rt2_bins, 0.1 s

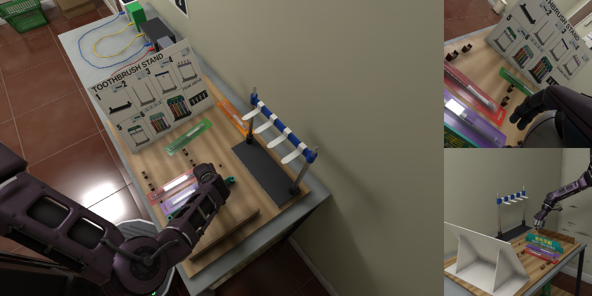R 303 -413 138, 9 -3 -100, 73 68 5, 28, tips 12 19 105, 20 60 106, 5 60 106, -8 34 55, -18 32 50. Base. Camera 14 -584 893, 49 17 -86, 27 -96 -4

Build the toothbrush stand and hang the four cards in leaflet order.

0 124 130 123 131 132 132 166 128 128 128 128 128 128 128 128 128 128 128 128 128 128 128 128 128 128
